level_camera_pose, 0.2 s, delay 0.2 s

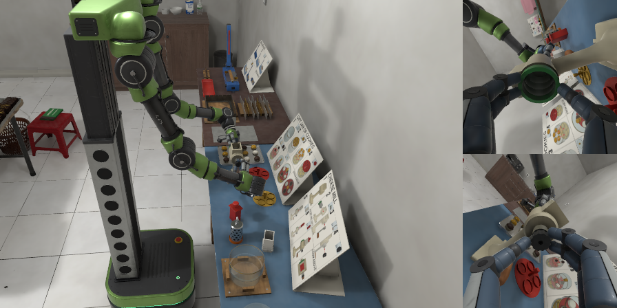R 68 1034 1364, -13 -1 99, 54 -84 6, 24, tips 0 -22 144, 12 20 146, -12 19 147. L 52 1032 1505, 12 -1 -99, 43 90 4, 49, tips 0 33 145, 12 -34 146, -12 -33 146. Base. Camera 1961, 2 58 81, 100 -3 0
R517758591487499599554416506024t500500500i500500500m500500500 L513758626512499401543590504049t500500500i500500500m500500500 B500500500

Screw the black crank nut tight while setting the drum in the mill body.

R517758591487499599455411494019t500504500i500496499m500497499 L513758626512500401459591495035t500466489i500530490m500527492
